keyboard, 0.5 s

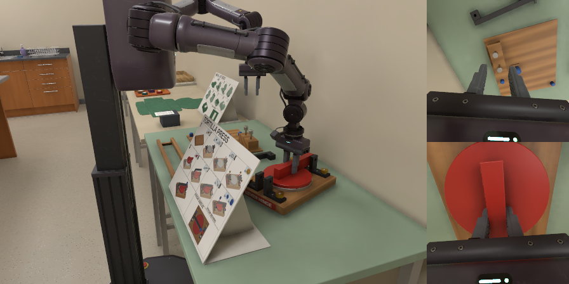R 263 502 997, -1 100 -1, -63 0 77, 24. L 158 297 1323, -1 100 0, -100 -1 4, 35. Base. Camera 1396, -1 37 93, 100 2 0

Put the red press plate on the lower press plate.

R> d2 f3 z18
